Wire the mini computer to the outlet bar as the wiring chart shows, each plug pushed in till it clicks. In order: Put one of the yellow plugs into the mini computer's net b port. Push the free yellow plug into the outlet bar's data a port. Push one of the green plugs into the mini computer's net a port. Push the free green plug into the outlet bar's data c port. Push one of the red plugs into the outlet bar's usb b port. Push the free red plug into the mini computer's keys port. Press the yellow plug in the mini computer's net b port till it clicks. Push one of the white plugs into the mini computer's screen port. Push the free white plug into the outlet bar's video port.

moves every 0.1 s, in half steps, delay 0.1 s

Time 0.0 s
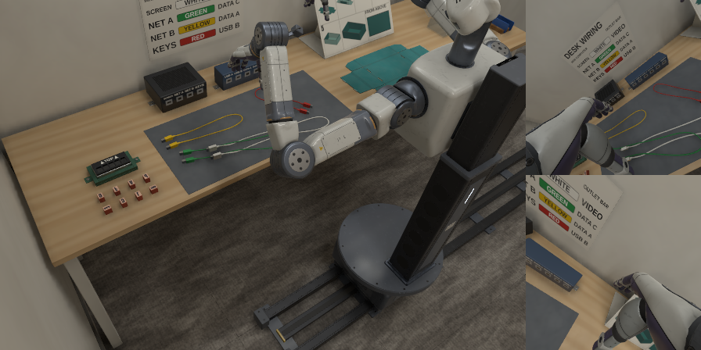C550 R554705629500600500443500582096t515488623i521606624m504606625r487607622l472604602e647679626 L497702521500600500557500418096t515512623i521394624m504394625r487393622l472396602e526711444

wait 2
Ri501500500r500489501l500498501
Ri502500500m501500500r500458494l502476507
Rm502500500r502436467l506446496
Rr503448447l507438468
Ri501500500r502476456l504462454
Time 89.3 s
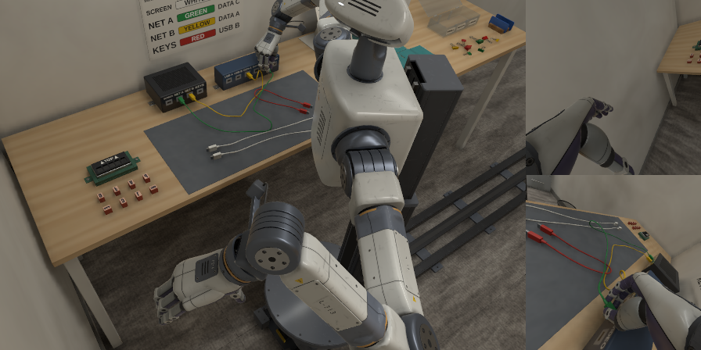C550 R512764621499600498443498418006t519538624i525561626m506557626r490543556l478542551e561667593 L483669326500600500600500507096t515512623i521394624m504394625r487393622l472396602e563678311

hold
R498500498500502500500
hold
hold
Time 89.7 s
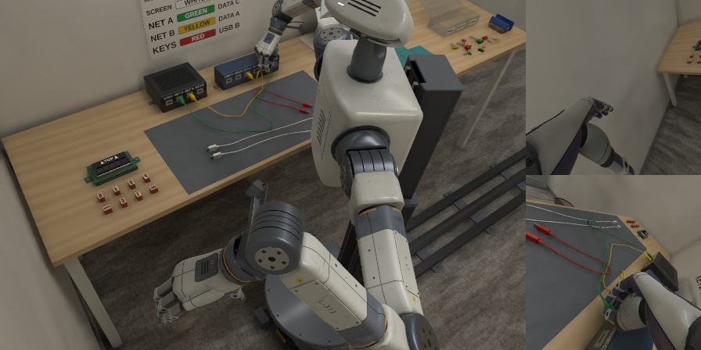C550 R511764621499600499441499419006t519537624i525560626m505557626r490543556l478542551e561667593 L483669326500600500600500507096t515512623i521394624m504394625r487393622l472396602e563678311

Rt499518492i497489495m500491495r500499502l500500501
Rt497504498i499497498m501501498r500499504l501498503
Rt496493500i499504499m501508500r500497507l501498507
Rt496492500i500505500m501509500r500498508
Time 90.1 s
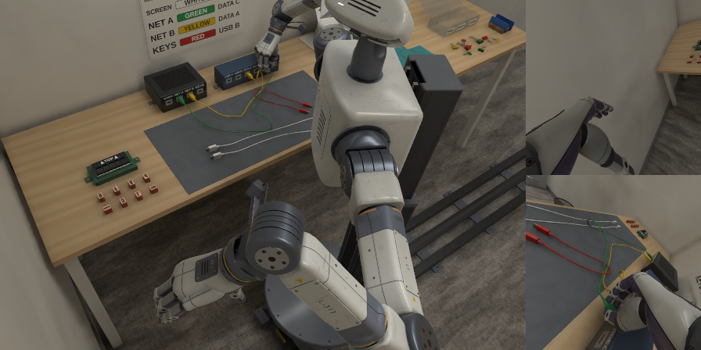C550 R511764620499600499441498419010t518535624i524562625m506559625r490541560l479540555e562667593 L483669326500600500600500507096t515512623i521394624m504394625r487393622l472396602e563678311

Rt496492500r500499507l500499504
R500500500i500502500r500500503l500500502
Rt500499500m499500500r500500502
R502496500m500499500l500500501
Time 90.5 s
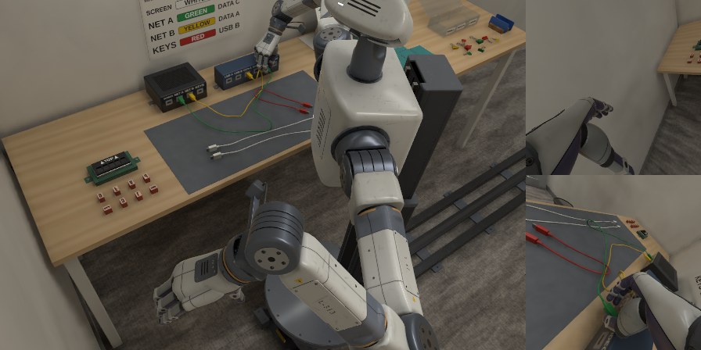C550 R511764620499600499441498419023t515528624i524565625m507566625r490540566l479539559e562667593 L483669326500600500600500507096t515512623i521394624m504394625r487393622l472396602e563678311

R502482498m500499500
R506464494t500501500i500499500
R514450484r500500499
R523444470t500505500i500496500m500495500
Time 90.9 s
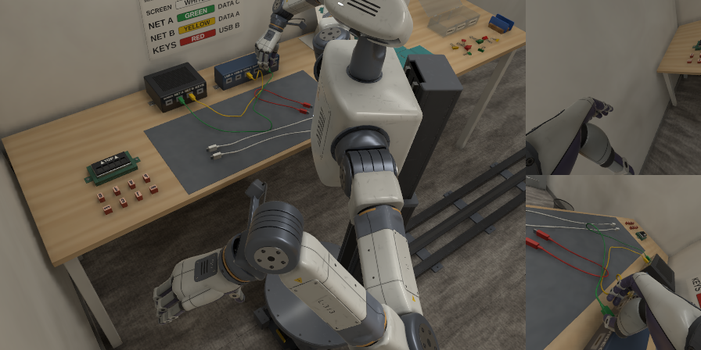C550 R513757619499600499441499419021t515529624i524565625m507565625r490540567l479539560e568664592 L483669326500600500600500507096t515512623i521394624m504394625r487393622l472396602e563678311

R533444453i500496500
R543446437t500504500i500495500m500495500e581456471
R549452427t500504500i500495500m500495500e585456464
R551460425t500504500i500495500
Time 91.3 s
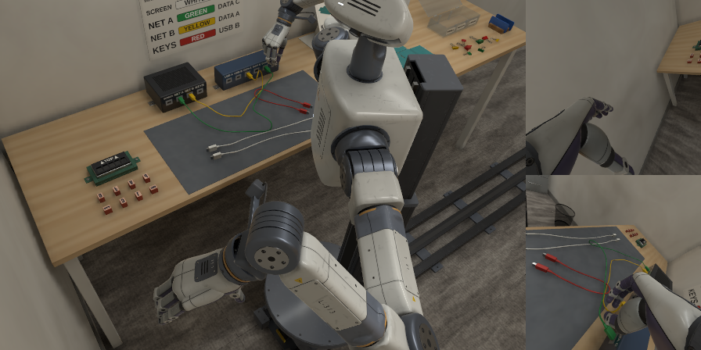C550 R521746606499600499441499419011t515533624i524559625m507559625r490540566l479539560e584654586 L483669326500600500600500507096t515512623i521394624m504394625r487393622l472396602e563678311

R545472435t500504500i500497500
R535484451t501505499i499497499m500497499
R518494472t500499500i500499500m500499500
Rt500500501m500501500
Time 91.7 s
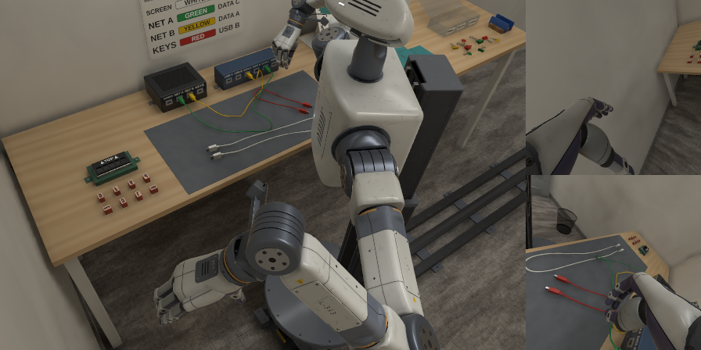C550 R528742596499600499441499419002t515538624i523555625m507555625r490540566l479539560e594648579 L483669326500600500600500507096t515512623i521394624m504394625r487393622l472396602e563678311

Rt500499501m500501501
Rm500501500
B499499499
B496497489
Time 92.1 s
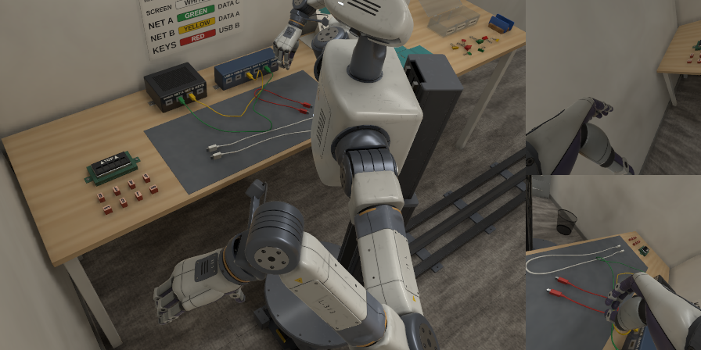C550 R529742596499600499441499419004t515537625i524556625m507556625r490540566l479539560e594648580 L483669326500600500600500507096t515512623i521394624m504394625r487393622l472396602e563678311

B489494471
B484490456
B482488452
B484490458
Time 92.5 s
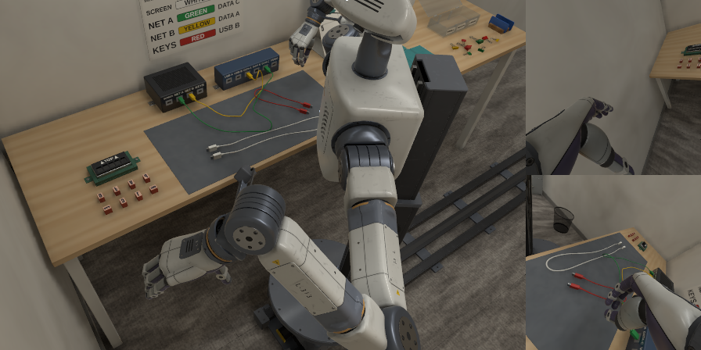C550 R551742604499600499433499426004t515537625i524556625m507557625r490540566l479539560e613648580 L475669341500600500600500496096t515512623i521394624m504394625r487393622l472396602e553678317

B491493474
Ri500501500
hold
hold
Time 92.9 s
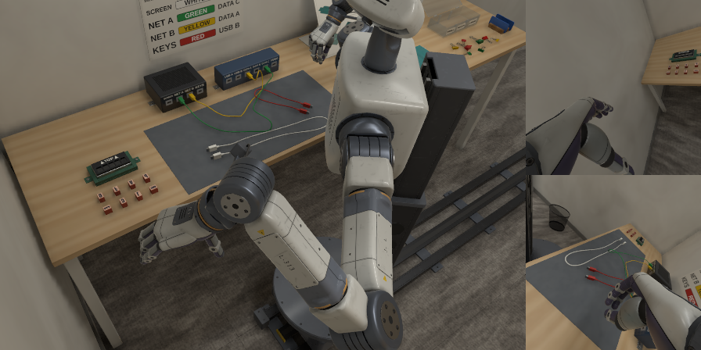C550 R560742607499600499429498429004t515537625i524556625m507557625r490540566l479539560e621648581 L472669348500600500600500491096t515512623i521394624m504394625r487393622l472396602e549678320

hold
hold
hold
hold
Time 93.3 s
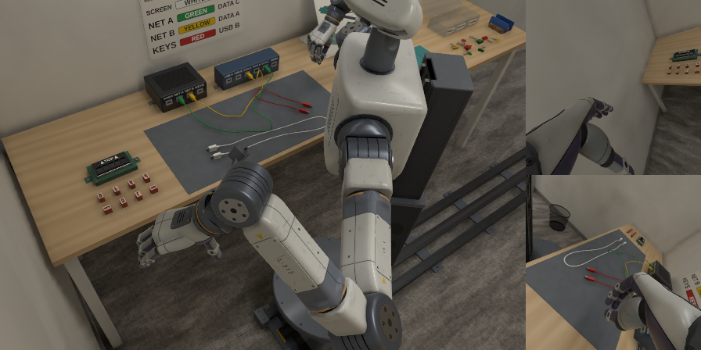C550 R560742607499600499429498429005t515537625i524557625m507557625r490540566l479539560e621648580 L472668348500600500600500491096t515512623i521394624m504394625r487393622l472396602e549678320

hold
hold
hold
hold
